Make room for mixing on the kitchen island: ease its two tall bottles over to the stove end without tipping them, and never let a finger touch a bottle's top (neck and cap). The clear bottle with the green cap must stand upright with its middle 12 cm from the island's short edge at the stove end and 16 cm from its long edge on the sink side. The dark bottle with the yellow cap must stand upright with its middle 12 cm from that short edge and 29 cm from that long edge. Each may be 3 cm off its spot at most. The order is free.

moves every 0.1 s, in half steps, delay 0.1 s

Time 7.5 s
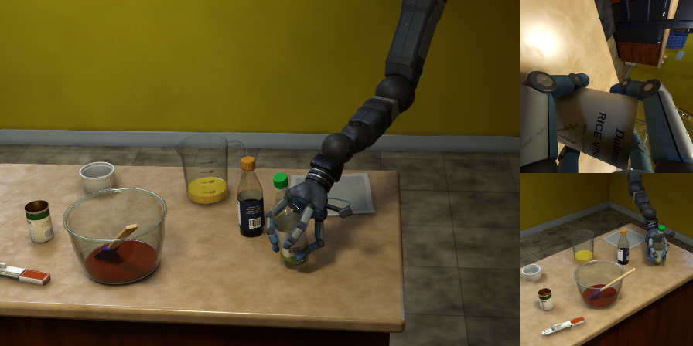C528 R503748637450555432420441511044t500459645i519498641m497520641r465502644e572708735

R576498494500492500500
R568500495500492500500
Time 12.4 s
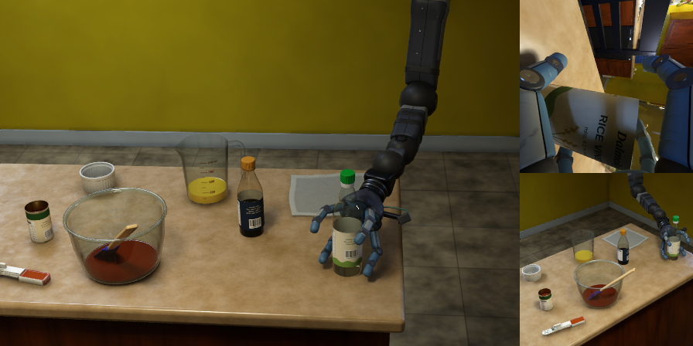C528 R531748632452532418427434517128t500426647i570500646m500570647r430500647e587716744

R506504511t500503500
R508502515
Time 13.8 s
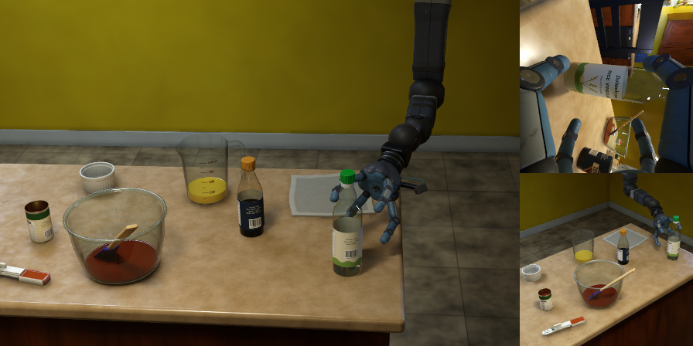C528 R543741655452533418426434517125t500429647i570500646m500570647r430500647e596722769

R445494585499504502500
R425500575499506502500
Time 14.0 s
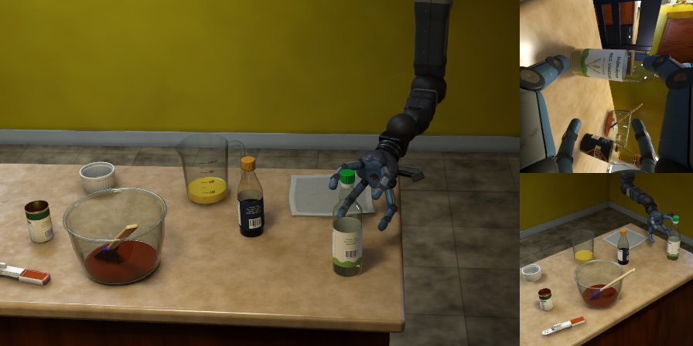C528 R541740665452532419427434517125t500429647i570500646m500570647r430500647e599722777

R417504568502506501500
R414506566502506501500
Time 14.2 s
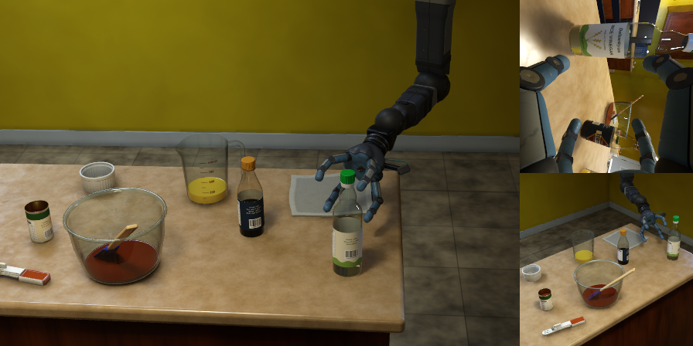C528 R533740674450532420427434519125t500429647i570500646m500570647r430500647e601722780

R413506564502506501500
R415506561
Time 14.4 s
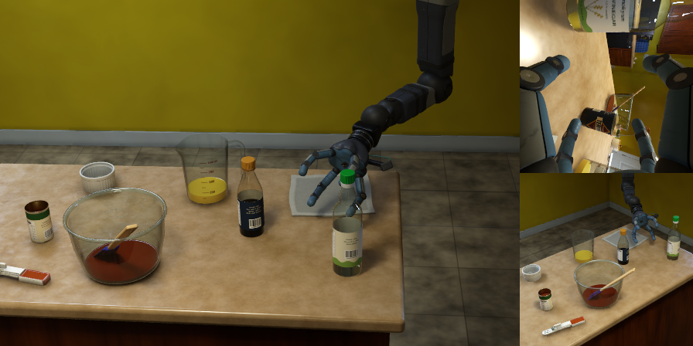C528 R524740681448532421428433520125t500429647i570500646m500570647r430500647e603722779

R416504557500504500500
R425504554
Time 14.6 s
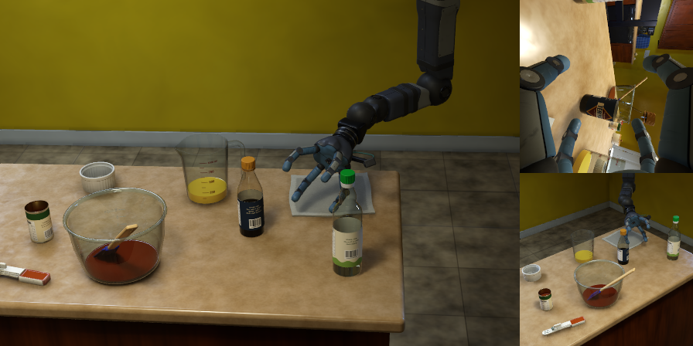C528 R515741687447532422429433521125t500429647i570500646m500570647r430500647e601722776

R434504549500502500500
R445502542
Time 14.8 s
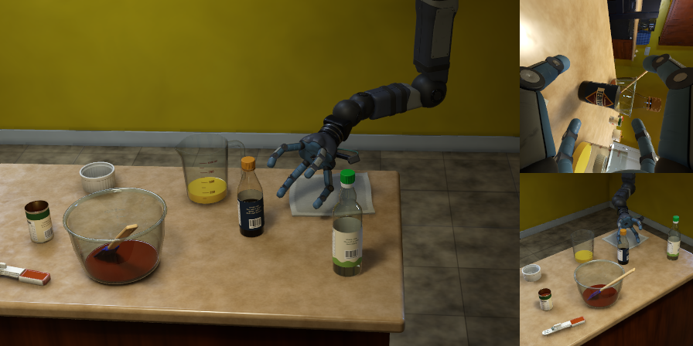C528 R507741693446532422429433522125t500429647i570500646m500570647r430500647e597722774

R457502534
R473502522
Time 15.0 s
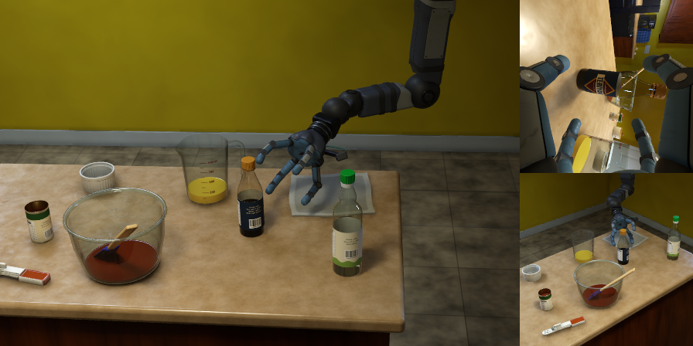C528 R501742698446532422429433522125t500429647i570500646m500570647r430500647e592722773

hold
hold
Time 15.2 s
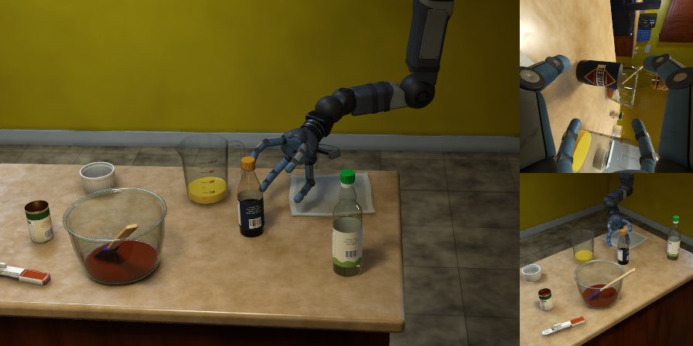C528 R498742701446532422429433522125t500429647i570500646m500570647r430500647e590722773

R501500498
R500500497t500501500i499500500m500499500
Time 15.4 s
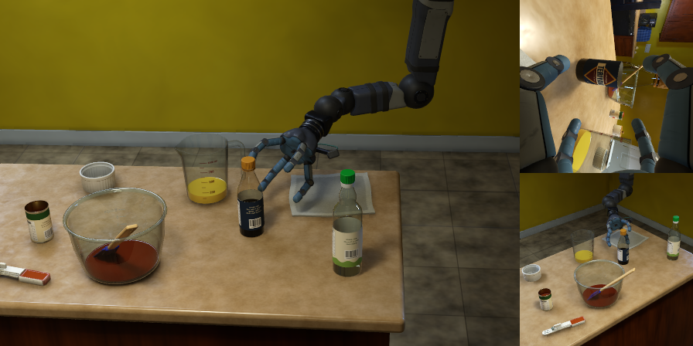C528 R497742701446532422429433522125t500429647i570500646m500570647r430500647e590722773

R487506481t500504500i497500500m500497500r504500500
R470516458t500504501i493500501m500494501r506500501
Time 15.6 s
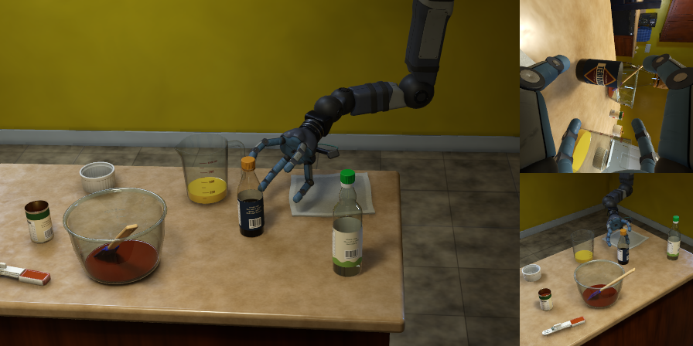C528 R497742701446532422429433522124t500430647i570500646m500570647r430500647e590722773

R456520441t500499500i499500500m500499500r500500499
R453524433500502500500t500501500i499500500m500499500r501500500
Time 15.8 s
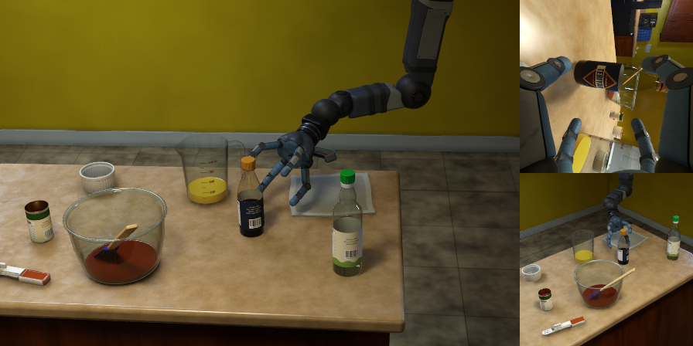C528 R494744697446532422429433522119t500432647i568500647m500568647r432500647e586721772

R454524434t500505500i491500500m500491500r509500500
R459522441t500499500i500499500m500501500r501500500
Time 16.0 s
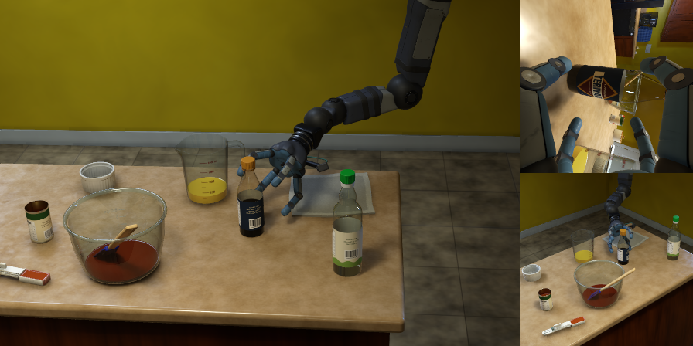C528 R489746689445532423429433522119t500432647i567500647m500567647r432500647e580720768

R465518451t500499500i502500500m500501500
R470514458t500498500i505500500
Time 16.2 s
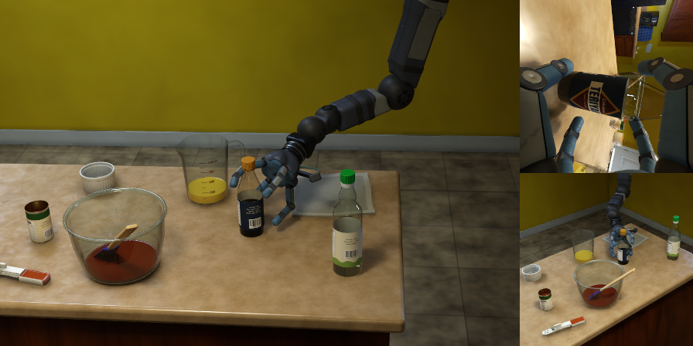C528 R485749683445532423429433523112t500435647i562500647m500563647r437500647e574718765

R475512468
R480510475
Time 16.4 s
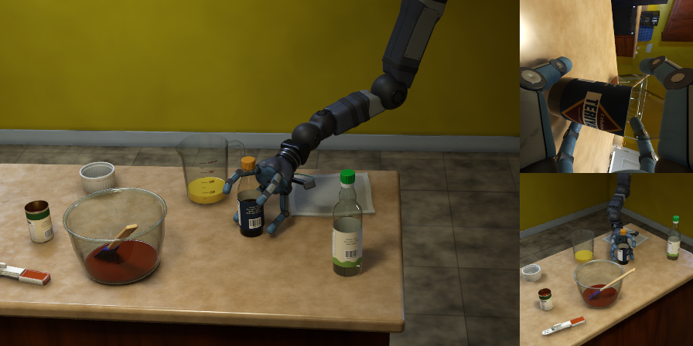C528 R482750678445532423429433523117t500432647i566500647m500566647r434500647e570716761

R487508481
R490504484
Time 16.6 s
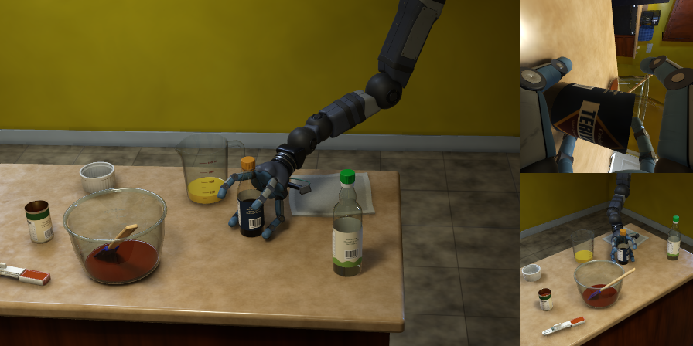C528 R479751675445532423429433523117t500433647i567500647m500566647r434500647e566715759

R494502492
R497502497
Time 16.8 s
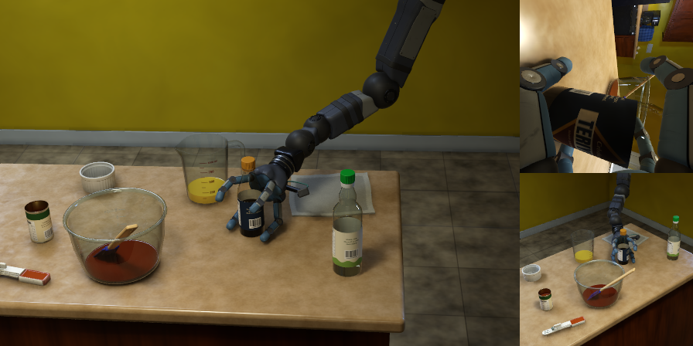C528 R478752674445532423429433523117t500433647i567500647m500566647r434500647e565714758

hold
hold
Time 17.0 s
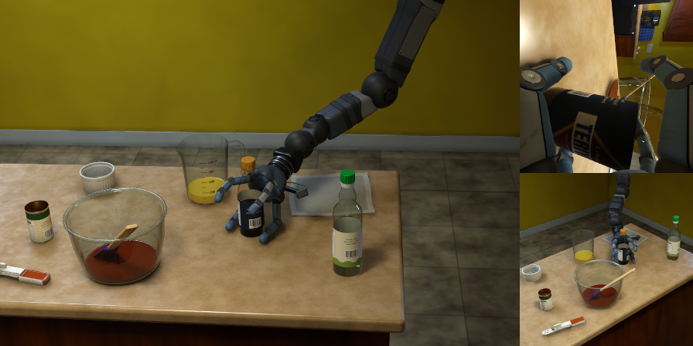C528 R478752673445532423429433523117t500433647i567500647m500566647r434500647e564713757

Rt500502500r501500500
Rt500506500i496500500m500497500r504500500
Rt500509500i493500500m500493500r508500500
Rt500511500i490500500m500490500r510500500
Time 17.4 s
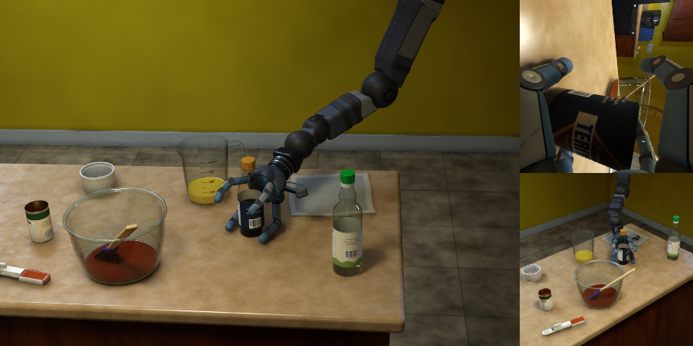C528 R478752673445532423429433523115t500435647i566500647m500566647r434500647e564713757

Ri489500500m500489500r511500500
Rt500505500i489500500m500489500r512500500
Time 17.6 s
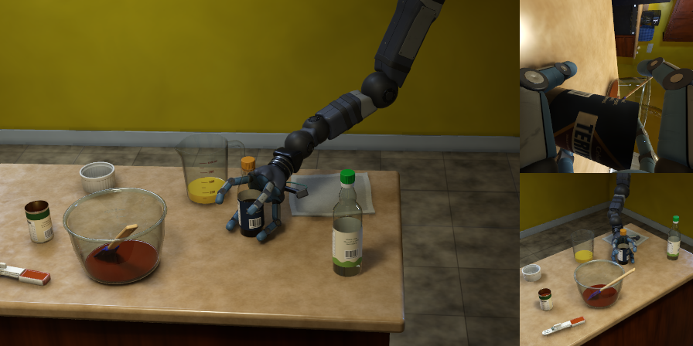C528 R478752673445532423429433523103t500441647i561500647m500561647r440500647e564713757

Rt500504500i488500500m500489500r512500500
Rt500504500i488500500m500488500r512500500
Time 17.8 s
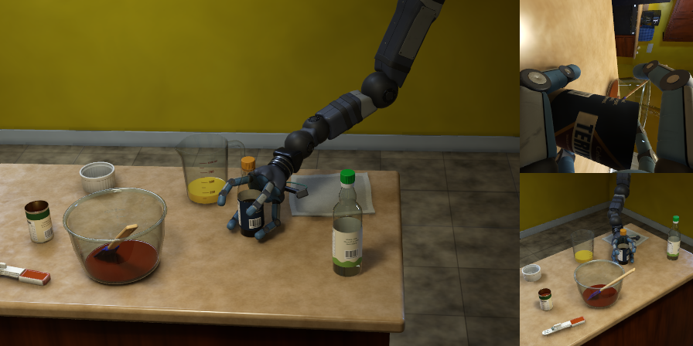C528 R478752673445532423429433523093t500445647i555500647m500554647r446500647e564713757

Rt500506500i488500500m500488500r512500500
Rt500508500i488500500m500488500r512500500
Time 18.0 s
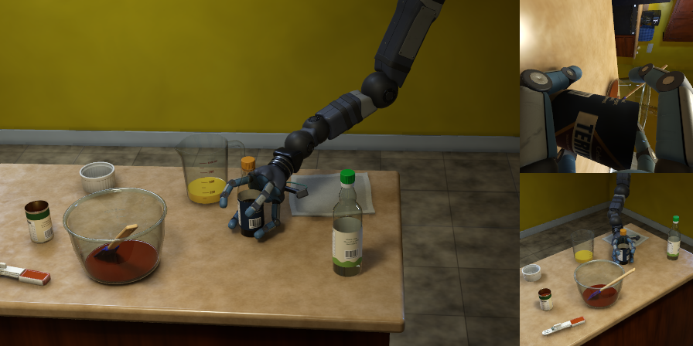C528 R478752673445532423429433523084t500448647i548500647m500548647r453500647e564713757

Rt500510500i488500500m500488500r512500500
Rt500511500i488500500m500488500r512500500
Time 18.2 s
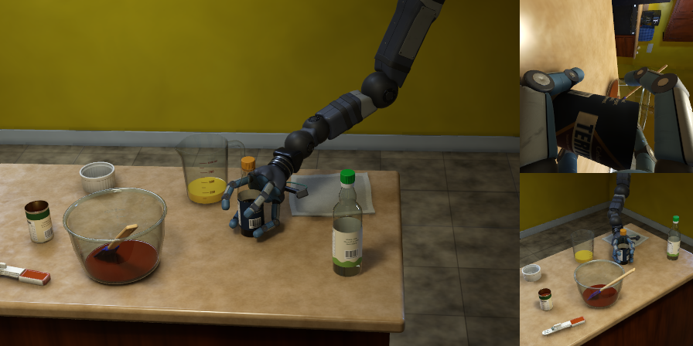C528 R478752673445532423429433523073t500452647i541500647m500541647r460500647e564713757

Rt500511500i488500500m500488500r512500500
Rt500511500i488500500m500488500
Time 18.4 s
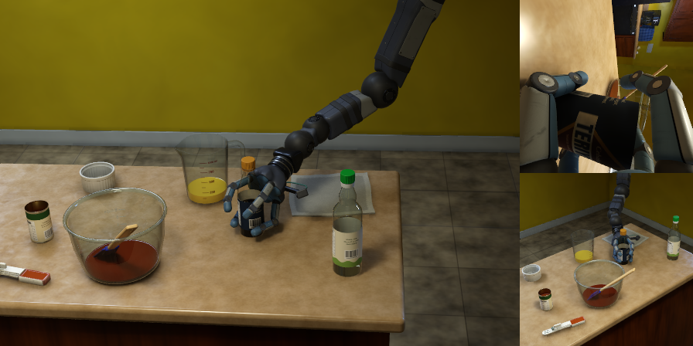C528 R478752673445532423429433523060t500458647i534500647m500534647r467500647e564713757

Rt500500499i488500499r499500499
Rt500504498i497500498m500496498r507499497
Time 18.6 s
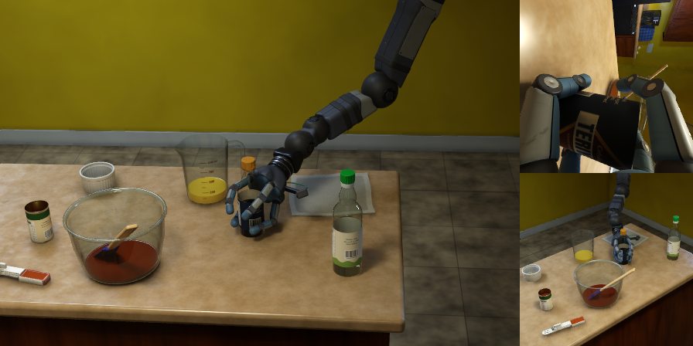C528 R478752673445532423429433523049t500463647i528500647m500528647r470501648e564713757

Rt500511496i490501495m501488494r518498493
Rt500519494i484502491m502481490r526498489
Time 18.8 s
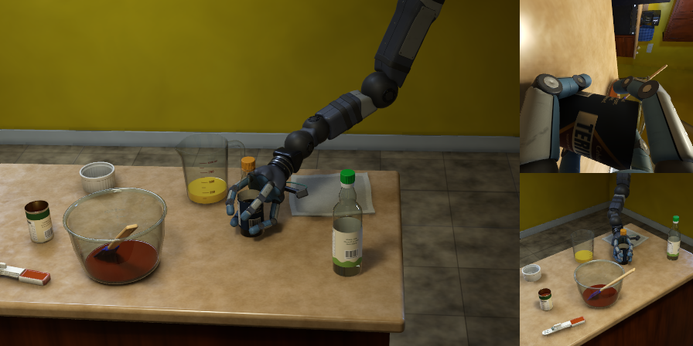C528 R478752673445532423429433523047t500462647i524499647m499526647r469501647e564713757

Rt500519493i481502490m501480489r526498488
Rt500517494i486501494m501486494r523495490
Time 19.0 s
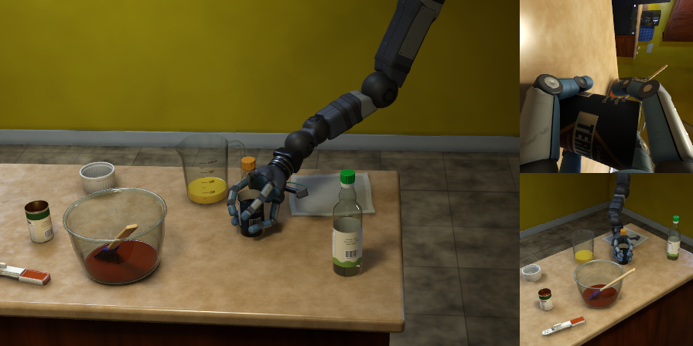C528 R478752673445532423429433523037t500466646i520499644m499519643r475502645e564713757

Ri492502498m501492498r520493492
R500492500t500515495i495502499m502495500r519492492
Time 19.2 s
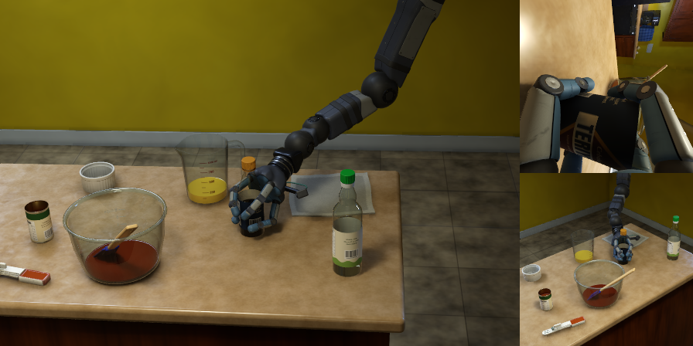C528 R478752673445532423429433523030t500468645i514498640m498514640r478504643e564713757

R500482500
R498482499m503493498r519490492
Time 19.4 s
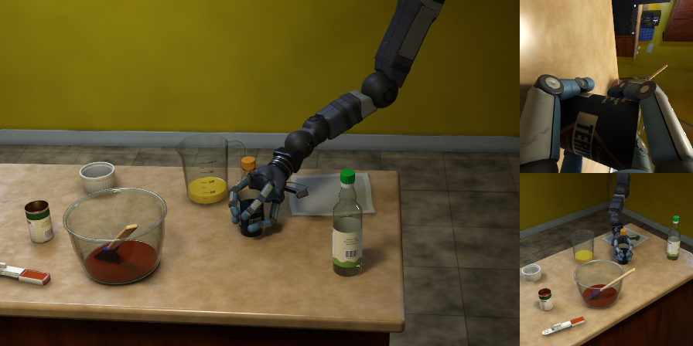C528 R478752673445532423429433523032t500468645i515498641m498515641r477504644e564713757

hold
R500496500i494503498r520489491
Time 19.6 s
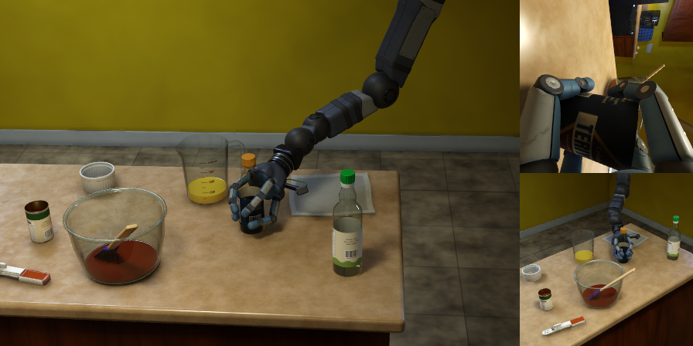C528 R478750673445532423429433523032t500468645i515498641m498516642r477503644e565714758

hold
hold
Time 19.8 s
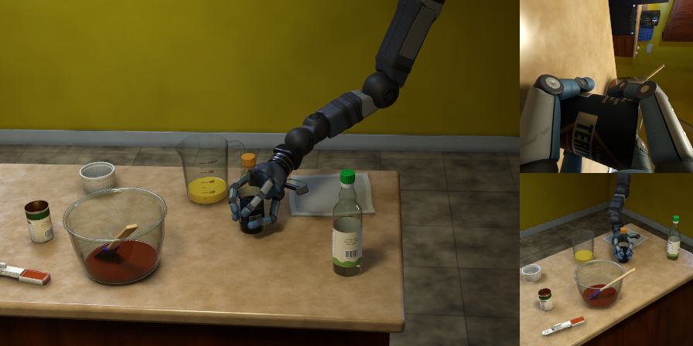C528 R478750673445532423429433523032t500468645i515498641m498516642r477503644e565714758

R513498498501498498500t499516494i495503499r520488491
R528498495501494498500
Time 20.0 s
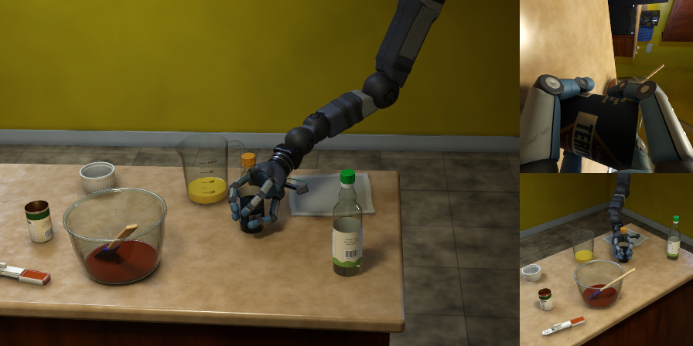C528 R478750673445532423429433523032t500467645i515498641m498516642r477503644e565714758

R543500490500492500500i495504499m504494498r520487490
R552500489500490500500
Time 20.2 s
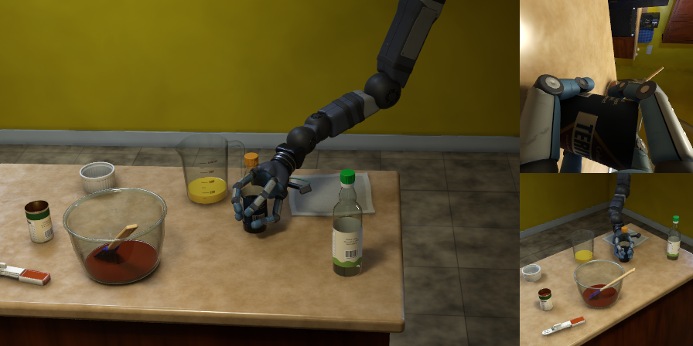C528 R481749673447532422429433521032t500468645i516498642m498516642r477502644e567714758

R567500487500488500500i494504498r520486490
R573498486500488500500
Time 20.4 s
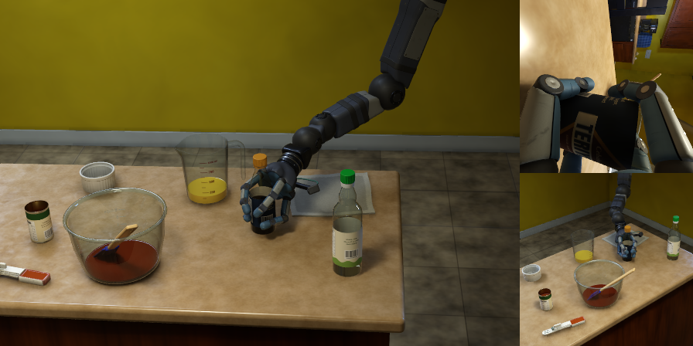C528 R486750671449532420428433519032t500467645i516498642m498516642r477502643e570716759

R580498484501486498500
R583498484500486500500m504495499
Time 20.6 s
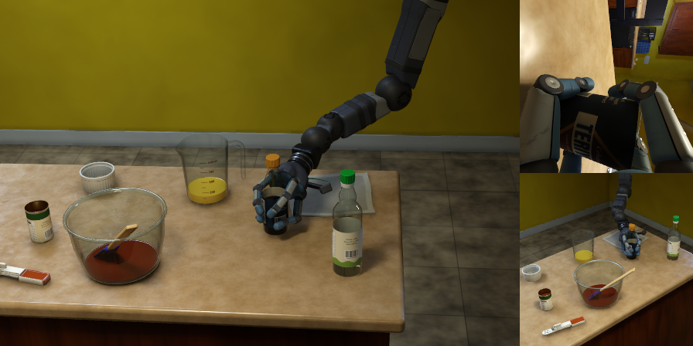C528 R494750670453532418427433516032t500467645i516498642m498516642r477502643e574718761

R581500486500486500500
R583500484500486500500t499517493
